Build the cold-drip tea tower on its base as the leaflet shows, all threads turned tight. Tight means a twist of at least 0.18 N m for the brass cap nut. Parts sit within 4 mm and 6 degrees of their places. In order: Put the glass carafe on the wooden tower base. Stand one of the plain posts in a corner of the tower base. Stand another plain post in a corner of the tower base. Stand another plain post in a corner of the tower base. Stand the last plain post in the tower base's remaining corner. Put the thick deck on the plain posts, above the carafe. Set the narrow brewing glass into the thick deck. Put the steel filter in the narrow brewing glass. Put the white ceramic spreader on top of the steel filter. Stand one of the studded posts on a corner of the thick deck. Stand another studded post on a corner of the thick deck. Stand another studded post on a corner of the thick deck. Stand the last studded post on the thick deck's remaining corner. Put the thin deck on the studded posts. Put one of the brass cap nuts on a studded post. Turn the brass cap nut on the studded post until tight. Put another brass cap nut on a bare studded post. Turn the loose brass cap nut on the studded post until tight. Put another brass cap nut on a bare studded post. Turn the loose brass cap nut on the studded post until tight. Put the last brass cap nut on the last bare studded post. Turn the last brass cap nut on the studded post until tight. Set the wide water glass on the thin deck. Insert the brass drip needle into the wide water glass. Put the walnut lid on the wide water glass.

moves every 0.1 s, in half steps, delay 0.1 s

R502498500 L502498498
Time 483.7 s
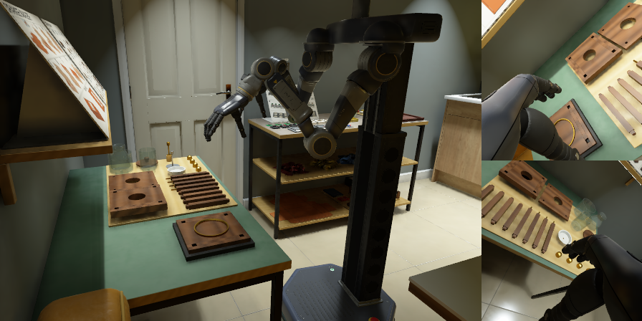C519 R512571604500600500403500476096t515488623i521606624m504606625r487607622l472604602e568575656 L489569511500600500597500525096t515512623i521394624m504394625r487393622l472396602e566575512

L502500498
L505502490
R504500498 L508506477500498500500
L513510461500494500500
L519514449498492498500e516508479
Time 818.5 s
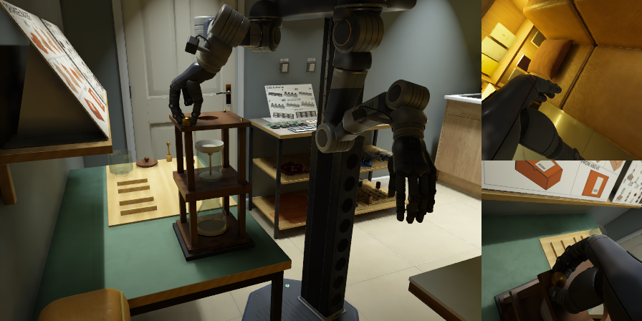C519 R469543448500600500412500548017t515530624i525563625m506563625r489543556l478542551e478491512 L584579408500600500521500598096t515512623i521394624m504394625r487393622l472396602e573566496

R503490506500472500500t500498500i500503500m500503500e476486518
R503490506498440500500t500497500i500504500m500504500e452482540 Le500500498
R501494506498410500500t500495500i500505500m500506500r500499502l500499502e432482562
R499498506500396500500i499504500r500499504l501498503
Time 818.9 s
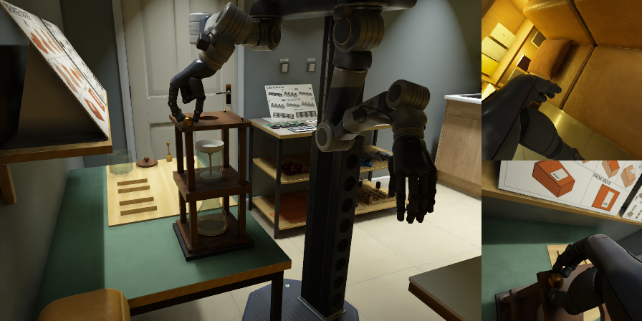C519 R469541448500600500403500524024t515527624i525566625m506566625r490543556l478542551e472489517 L584579407500600500521500598096t515512623i521394624m504394625r487393622l472396602e572566497

R500496502500394500500i499503500r501497505l501498506
R500498500500394500500r500499506l500500504e440500585
R500498500498394500500m501500500l500500503
R502500500498398500500r500501503l500500502e459514579
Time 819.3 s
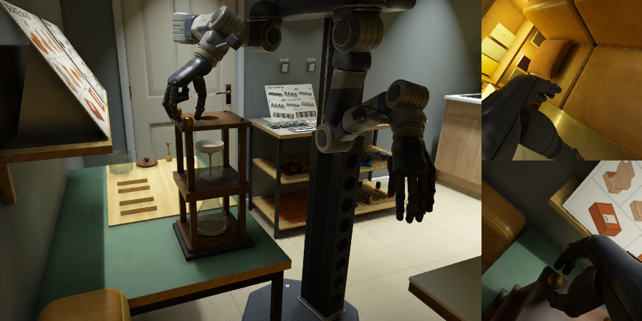C519 R469541448500600501416500446032t515523624i524571625m506571625r490540562l478540556e458487534 L584579408500600500521500598096t515512623i521394624m504394625r487393622l472396602e573566496

R504502502498404498500r500500502e470512568
R502500502498412498500r500500502
R500498502498418500500l501500501
R502500502498420500500e495534516
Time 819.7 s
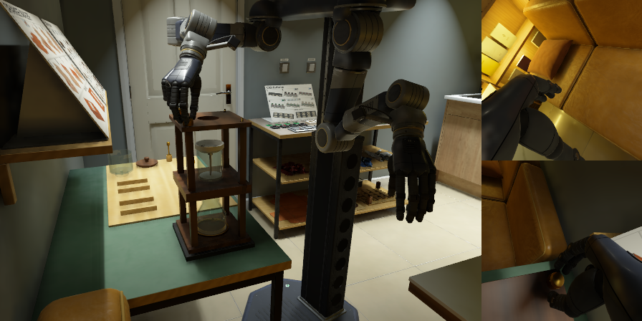C519 R469541448500600500481500402033t515523624i524571625m507571625r490541565l478540558e450493550 L584579408500600500521500598096t515512623i521394624m504394625r487393622l472396602e573566496

R500502502500420500500l500499501
R500502502500420500500
R502502502500414500500
R502502502500408500500e527516440
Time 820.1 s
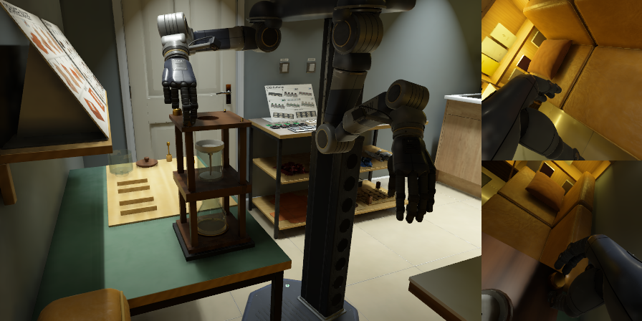C519 R469542448500600500533500406033t515523624i524571625m507571625r490541566l478539560e451499549 L584579408500600500521500598096t515512623i521394624m504394625r487393622l472396602e573567496

R502502502500406500500l501500500
R500502502498410500500
R500502502498424500500
R502500502500456502500
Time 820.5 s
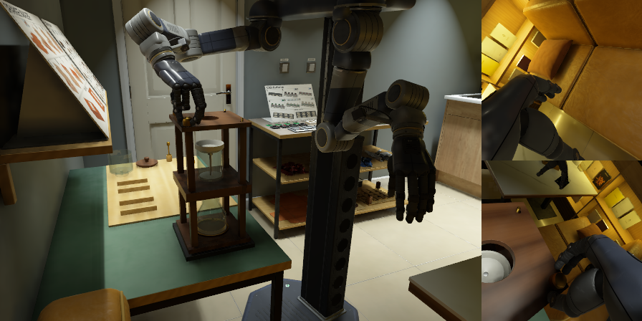C519 R469542448501600500586499449033t515523624i524571625m507571625r490541566l479539560e458500533 L584579408500600500521500598096t515512623i521394624m504394625r487393622l472396602e573566496

R502498504
hold
R497498506500500500500
hold
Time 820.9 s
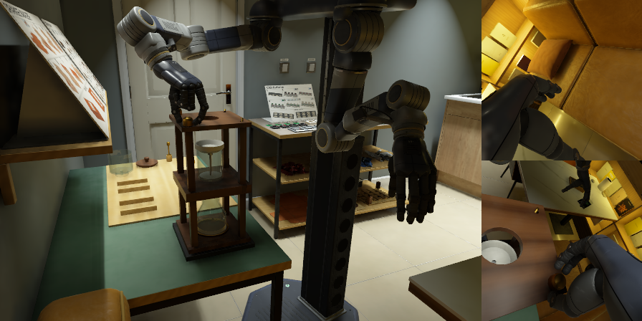C519 R469542448500600500594500467033t515523624i524571625m507571625r490541566l479539560e463498527 L584579408500600500521500598096t515512623i521394624m504394625r487393622l472396602e573566496

hold
hold
Rt500501500m500499500
R504500502t500505500i500495500m500495500
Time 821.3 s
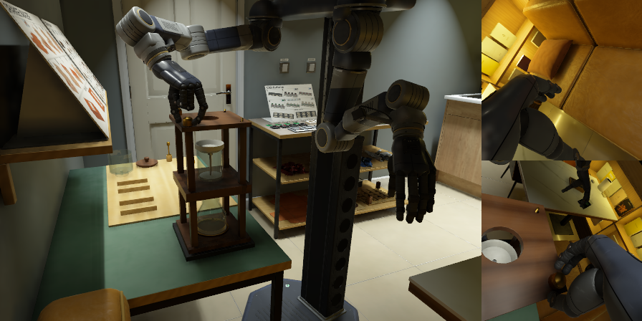C519 R469542448500600500594500467033t515523624i524571625m507571625r490541566l479539560e463498526 L584579408500600500521500598096t515512623i521394624m504394625r487393622l472396602e573566496

R504502500500502502500
Rt500505500i500495500m500495500
Rt500504500i500495500m500495500
Rt500504500i500495500m500495500
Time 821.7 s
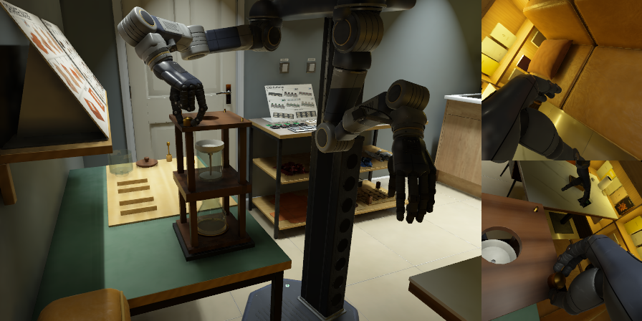C519 R469543448500600500594500466023t515527624i524566625m507566625r490541566l479539560e463498526 L584579408500600500521500598096t515512623i521394624m504394625r487393622l472396602e573566496

Rt500501500i500499500m500499500
R502498504500510500500t501513496i499495498m499495497r500500499l500500499
R502498504500526500500t503524491i498490496m499490495r500500497l500500497
R502498504500552500500t504531488i498486495m499487494l501500497e461510557
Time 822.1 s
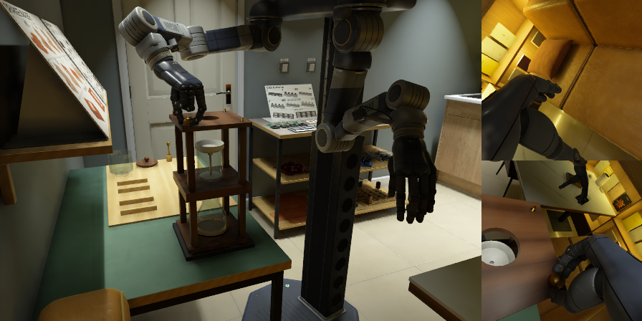C519 R469543448499600500590501457018t514530624i524564625m506562625r490541565l479539558e461500529 L584579407500600500521500598096t515512623i521394624m504394625r487393622l472396602e573566496

R502498504500576500500t504529488r500500497
R504496504498586500500t503523492i498487496m500489496r500500497l501501497
R504496502498590500500t503520493i498489496m500491496e468492567
R504496502498588500500t503522492i497488496m500489496r500500497l500500498
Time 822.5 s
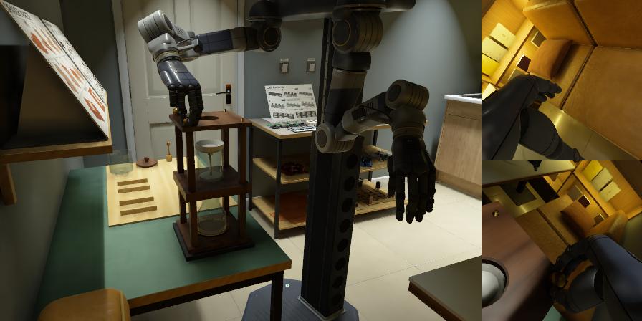C519 R469543448499600500556501417017t514531624i524563625m506563625r490540561l479540555e454501542 L584579408500600500521500598096t515512623i521394624m504394625r487393622l472396602e573566496

R502496500498584500500t504526490i497487496m499488495r500501497l500500498
R500496500500580498500t505529488i497485495m499486494l500500498
R500496500500580498500r500501497l500501498e501482494 Le500500502
R500496500498580500500t505527489i498486495m500488494e508506479
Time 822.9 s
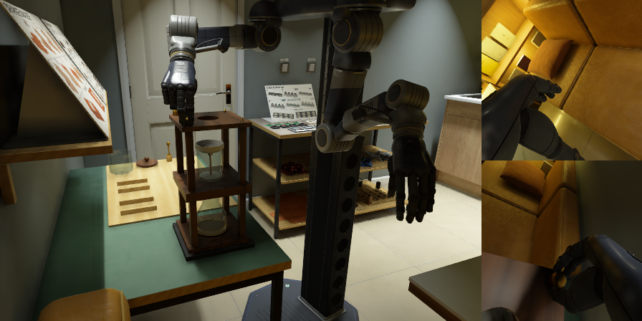C519 R469543448500600501497501400016t513531624i524563625m505562625r490541558l479540553e450495550 L584579408500600500521500598096t515512623i521394624m504394625r487393622l472396602e573566496

R502496502498580500500m500487494r500501498l500501499
R502496502500580500500t506529488i498485495l500501499
R502496502500574500500r499501499
R502498502500566500500m500486494
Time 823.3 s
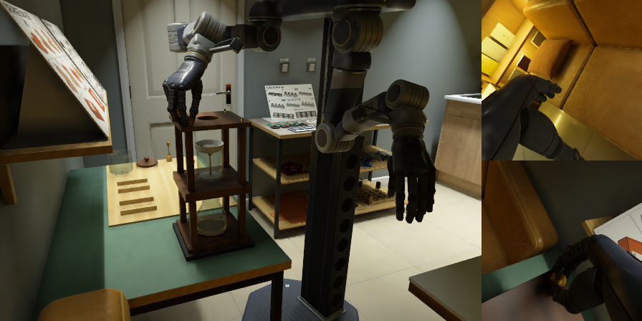C519 R469543448500600500441500419016t513531624i525563625m506562625r490542556l478541551e452494544 L584579408500600500521500598096t515512623i521394624m504394625r487393622l472396602e573566496

R502498502502556500500
R502498502502546500500
R500498504502536500500t509529488r500501500e519490468
R500498504502528500500
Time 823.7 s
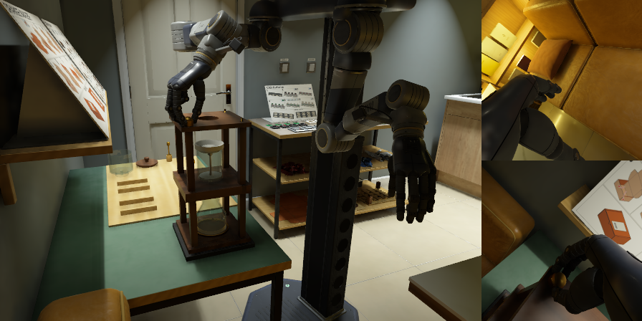C519 R469543448500600500414500450016t511531624i525562625m507563625r490543556l478541551e458493533 L584579408500600500521500598096t515512623i521394624m504394625r487393622l472396602e573566496

R502498502500518500500
hold
R502498504
Rt510529488
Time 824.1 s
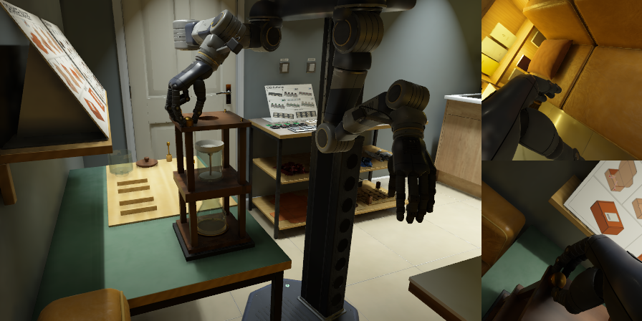C519 R469543448500600500410500457016t512531624i525562625m507563625r490543556l478541551e459493531 L584579408500600500521500598096t515512623i521394624m504394625r487393622l472396602e573566496

hold
R502498502500502500500
R502498502500510500500t510530487i496485494
R502498502500518500500
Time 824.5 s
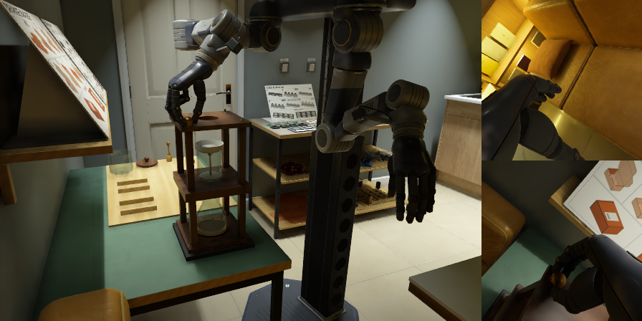C519 R469543448500600500409500458016t513531624i525562625m507563625r490543556l478541551e459493531 L584579408500600500521500598096t515512623i521394624m504394625r487393622l472396602e573566496

R502498502500514500500
hold
R500498504500502500500t511530487
R500498504
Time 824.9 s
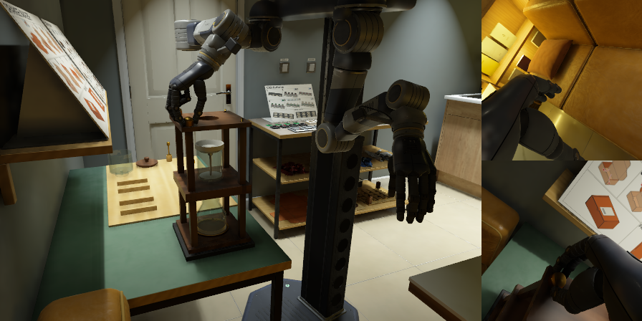C519 R469543448500600500406500465016t513531624i524562625m507563625r490543556l478541551e461493529 L584579408500600500521500598096t515512623i521394624m504394625r487393622l472396602e573566496

hold
R502498502500502500500
R502498502500508500500
R502498502500514500500
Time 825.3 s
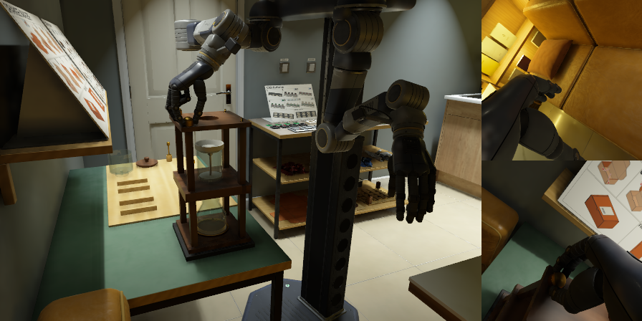C519 R469543448500600500406500467016t516531624i524562625m507563625r490543556l478541551e461493528 L584579408500600500521500598096t515512623i521394624m504394625r487393622l472396602e573566496

R500498502500518500500t507529487
R502498502500518500500
R502498504
R502498504500504500500
